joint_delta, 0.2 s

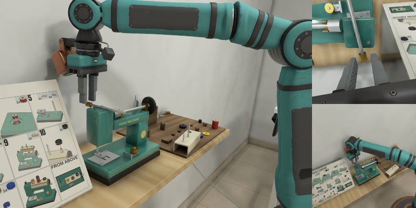R joints -39 7 85 0 88 26, 580 416 212, 0 0 -100, -23 97 0, 26. Base. Camera -19 846 405, 61 -75 -27, -76 -65 7

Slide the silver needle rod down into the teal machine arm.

R500499514500486500500 B500500500
